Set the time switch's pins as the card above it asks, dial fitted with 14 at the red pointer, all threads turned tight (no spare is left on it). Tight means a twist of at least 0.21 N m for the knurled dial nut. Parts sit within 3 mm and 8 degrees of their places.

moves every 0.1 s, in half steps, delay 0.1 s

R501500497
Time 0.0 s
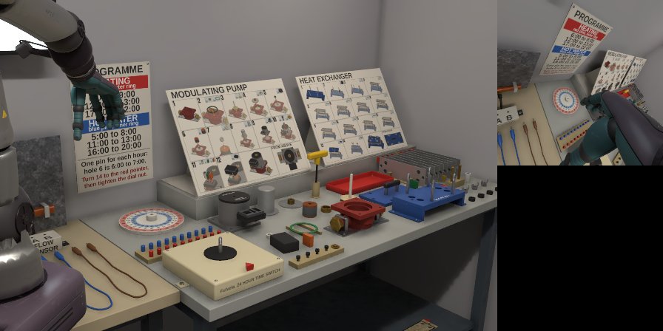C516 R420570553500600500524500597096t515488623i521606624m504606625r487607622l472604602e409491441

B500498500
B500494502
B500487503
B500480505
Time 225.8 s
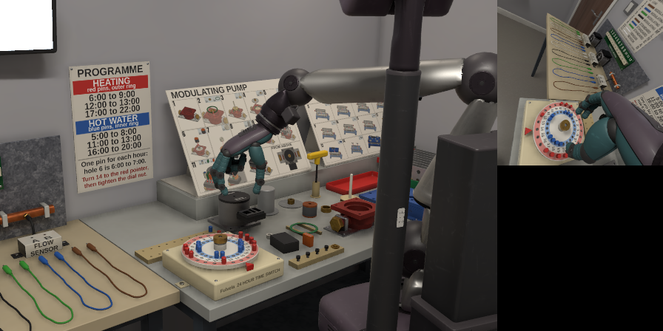C516 R499597541500600499400500490051t515514625i524580626m506580625r490540566l478539560e606536512

hold
hold
hold
hold
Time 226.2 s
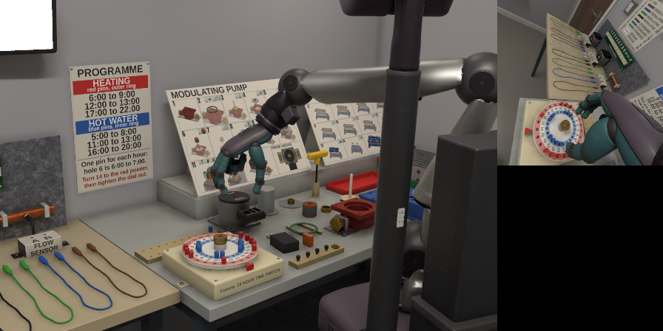C516 R499597541500600499400500490051t515514625i524580626m506580625r490540566l478539560e606536512

done
